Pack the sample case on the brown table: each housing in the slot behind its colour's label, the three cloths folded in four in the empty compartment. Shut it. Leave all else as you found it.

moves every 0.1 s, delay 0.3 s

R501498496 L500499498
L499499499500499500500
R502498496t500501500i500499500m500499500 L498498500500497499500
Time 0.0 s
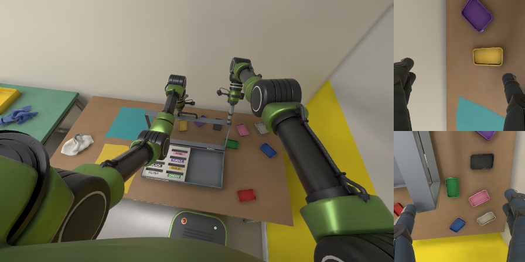C558 R538665385500600500519500598126t500425646i512574647m488574647e546576322 L472687409509588547484548414126t500575645i512426647m488426647e454627313

R503498496500501499500 L496497503500495498500
R505498496500502499500 L495496504500493497500
R506499495500502499500 L493495505501491496500
R507499495500502499500 L491494506501489496500
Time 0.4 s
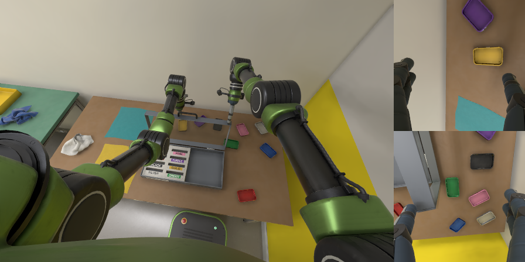C558 R539665385500600499519501598126t500426646i512573647m488573647e546577322 L472687410508588547486548413126t500575645i512426647m488426647e454627313

R508498495500503499500 L489494507500487495500
R508497496501503498500 L487493508500485495500
R509497496500504498500t500503501i500498501m500498501 L486493508499484494500
R510497496500504498500t500506502i500495501m500495501 L485493507499483493500
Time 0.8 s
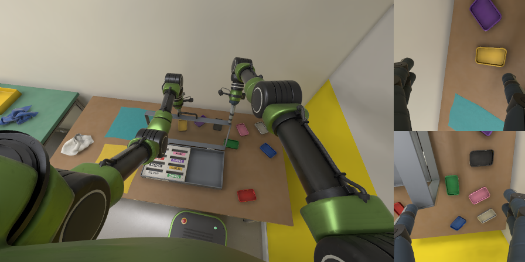C558 R541665385502600499521501598126t500426646i512572647m488572647e547577322 L469685412507587548498549413126t500575645i512426647m488426647e452626314

R510498496500504498500t500502501i500498501m500498501 L484492506499482493500
R511497496500504498500t500505502i500496501m500496501 L483490505498482492500
R511498496500504498500t500499500i500501500m500501500 L481489504498481492500
R511498495500504498500t500504501i500497501m500497501 L480489502497481492500
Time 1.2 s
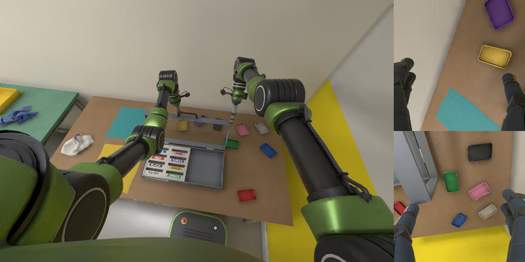C558 R544665385504600499526500597123t500430647i512570648m488570648e548576322 L464683415504587548519547414126t500575645i512426647m488426647e450624316

R511498495500504498500t500498499i500501499m500501499 L480489500497481492500
R511497495500504498500t500505501i500496501m500496501 L479487498496481491500
R511498494499504498500t500498499i500502499m500502499 L478487496496481491500
R511499493499504498500t500505501i500496501m500496501 L478486494496482491500
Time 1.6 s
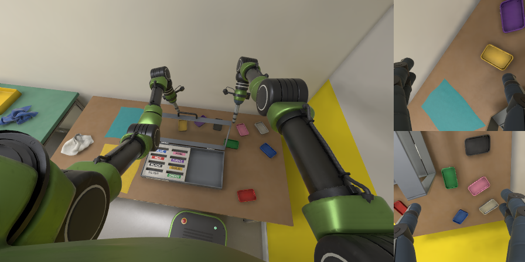C558 R548665386507600499531499595119t500432648i512568648m488568648e550575322 L456679417501589546546540421126t500575645i512426647m488426647e444623318

R511499495500504498500t500497499i500502499m500502499 L477486493496482491500
R512496497500504498500t500504501i500496501m500496501 L477486492495482491500
R512497495500504498500t500497499i500502499m500502499 L477486491495482490500
R512497495500504498500t500504501i500497501m500497501 L476486489495482490500
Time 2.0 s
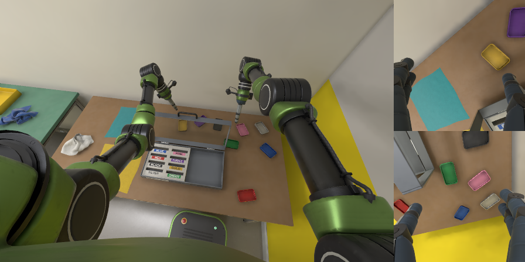C558 R551665385509600497535500594116t500434648i512567648m488567648e552575322 L449676416501591542565532431126t500575645i512426647m488426647e441623318

R511496495500504498500t500497499i500502499m500502499 L476486489495482490500
R511497495500504498500t500504501i500497501m500497501 L476486488494482490500
R511498495500504498500t500497499i500502499m500502499 L475486487494483490500
R511498495500504498500t500505501i500496501m500496501 L475486487494483490500
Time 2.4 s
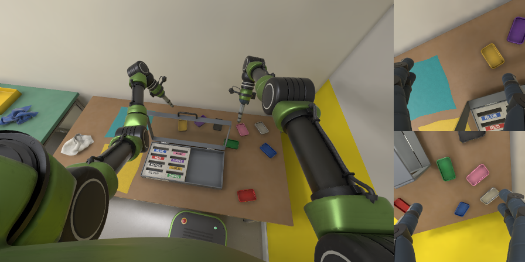C558 R556664385511599496540499591114t500434648i512566648m488566648e554575322 L439670413503593536584517448126t500575645i512426647m488426647e434625316

R511498494499504498500t500497499i500502499m500502499 L475486486494483490500
R511497495500504498500t500506501i500495501m500495501 L475485485494482490500
R512497494500504498500t500497499i500502499m500502499 L474485484494483490500
R511497494500504498500t500506501i500495501m500495501 L474484484494483490500
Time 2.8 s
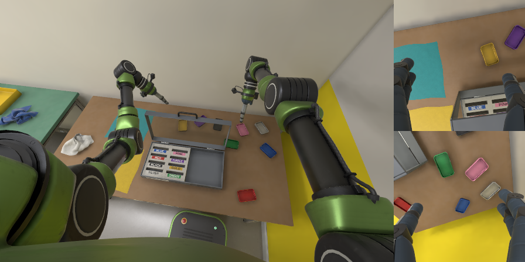C558 R560664385514599495545498589112t500435648i512565648m488565648e556575322 L430666408508595530594503467126t500575645i512426647m488426647e428626313

R511497494500504498500t500496498i500502499m500502499 L473484483494483490500
R511500491499504498500t500505501i500496501m500496501 L473484482493483490500
R511499492499504498500t500496499i500503499m500503499 L473484482493483490500
R511500491498505498500t500504500i500497500m500497500 L473484482493483489500
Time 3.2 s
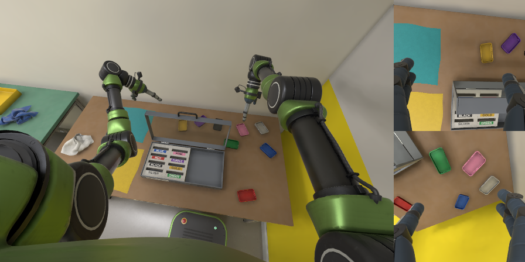C558 R563663385516599495549497587109t500437648i512563648m488563648e557574322 L422661404513596526598490485126t500575645i512426647m488426647e424627311

R511500491498505498500t500497499i500502499m500502499 L473484481494483489500
R511498494500504498500t500505501i500496501m500496501 L473483481494483489500
R511496495500504498500t500495498i500504499m500504499 L474483480493484489500
R511496495500504498500 L474483480493484489500
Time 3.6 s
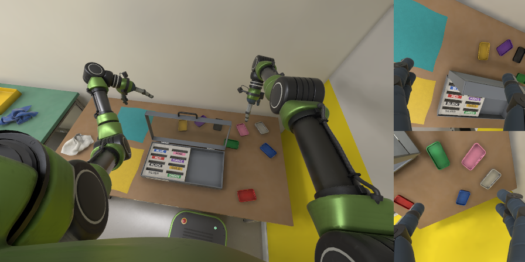C558 R567663383518598492553497585108t500438648i512563648m488563648e559574322 L412656398521595522597477507126t500575645i512426647m488426647e418628308

R511497495500504498500i500504498m500504498 L473483480493484489500
R511497494500504498500i500502499m500502499 L473483480494484489500
R511497494500504498500 L474483480494484489500
R510497494500504498500 L475484480494484489500
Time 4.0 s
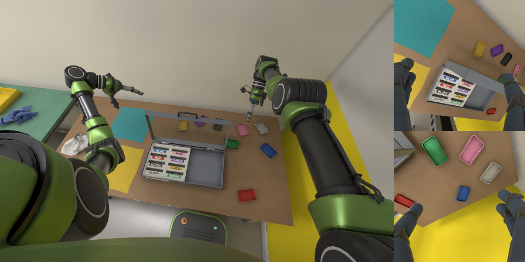C558 R571663383520598491558496582114t500434646i512565647m488565647e561575322 L403650391530594519589466529126t500575645i512426647m488426647e412629304

R510497494500504498500 L476485481494485490500
R509498493499503498500 L477485482494486490500
R508499492499503499500 L479486483495488491500
R508499494499503499500 L481487484496489492500
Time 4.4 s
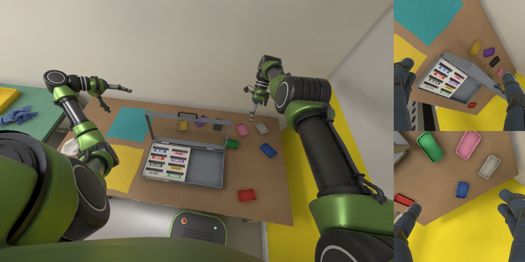C558 R575662383522597490561494579116t500433646i512566647m488566647e563574322 L394645385539590519576457549126t500575645i512426647m488426647e407630299

R507497496500503499500 L484489486496490493500
R507498495500502499500 L486490487497491494500
R505497495500502499500 L489491489497493495500
R504498495 L492493491498495495500
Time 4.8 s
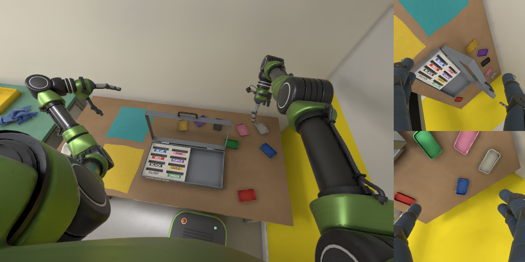C558 R578662382523596487564495576116t500433646i512566647m488566647e564574322 L386640379546587520563453562126t500575645i512426647m488426647e403630296

R503498496 L495495494499496497500
hold
hold
L501499498500500500500
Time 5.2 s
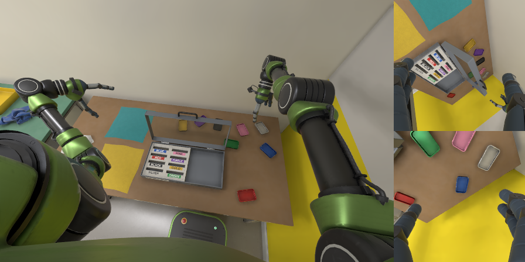C558 R579661381524596487566494575116t500433646i512566647m488566647e565575322 L382637376550584521553451569126t500575645i512426647m488426647e401630293

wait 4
L501498498
hold
L502497497
hold
R500499496
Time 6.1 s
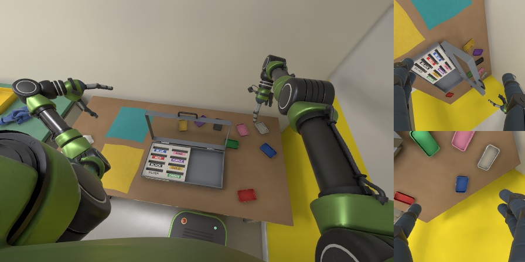C558 R579661381524596487566494575116t500433646i512566647m488566647e565575321 L382637376550584522553451569126t500575645i512426647m488426647e401630293

hold
L501499499
hold
hold
R502499497501502499500
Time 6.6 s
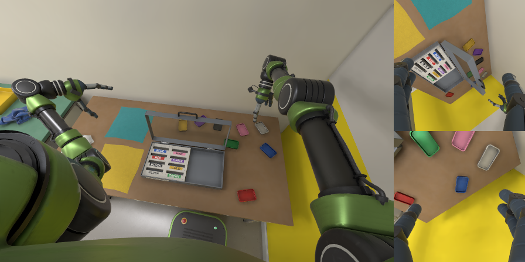C558 R579661381524596487566494575116t500433646i512566647m488566647e565575321 L382637375550584522553451569126t500575645i512426647m488426647e401631293

R507500498502505498500
R513501500503510497500
R520503501504516497500
R526504501506523496500e515530491
R532504500506528495500e519529487
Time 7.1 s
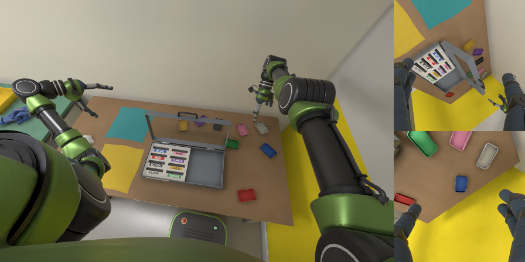C558 R581662382525596487569492572116t500433646i512566647m488566647e566575321 L382637375550584522553451569126t500575645i512426647m488426647e401631293

R536503497507533495500e521533486
R538503493507538496500
R538501489507541497500
R536500485506543499500
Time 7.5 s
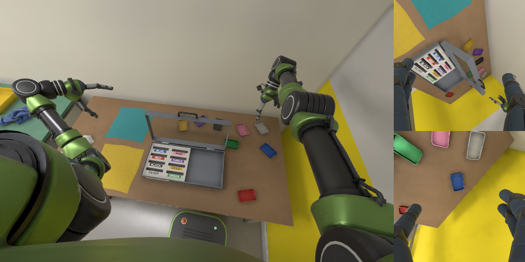C558 R590663383526595485586484549116t500433646i512566647m488566647e571583318 L382637375550584522553451569126t500575645i512426647m488426647e401630293

R534497481505544501500
R530495478505544503500
R524493475504543505500
R519491474504541507500
